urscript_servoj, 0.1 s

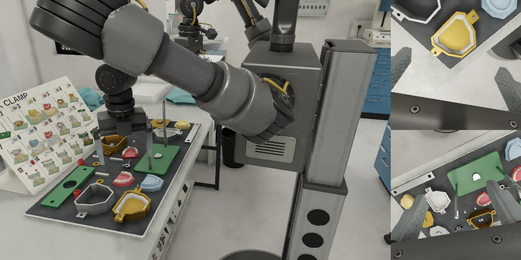R joints 147 10 -99 122 -55 47 -139, 324 -43 1152, 0 0 -100, 15 99 0, 77. L joints 133 39 -121 134 -66 22 -52, 399 264 1009, 0 0 -100, -80 -60 0, 110. Torso joints 679. Base. Camera 46 827 1386, 26 -87 -43, -96 -28 0
servoj([2.5731, 0.1825, -1.7354, 2.1306, -0.9630, 0.8260, -2.4319]) # right
rq_move(76) # right
servoj([2.3182, 0.6784, -2.1093, 2.3369, -1.1546, 0.3819, -0.9117]) # left
rq_move(0) # left
set_torso([0.679])
set_base([0.000, 0.000, 0.0000])

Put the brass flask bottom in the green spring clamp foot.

servoj([2.4920, 0.2706, -1.7967, 2.2383, -0.9914, 0.7034, -2.1842]) # right
rq_move(87) # right
servoj([2.1922, 0.6882, -2.1526, 2.3625, -1.1285, 0.2172, -0.7380]) # left
set_base([0.000, 0.000, -0.0005])
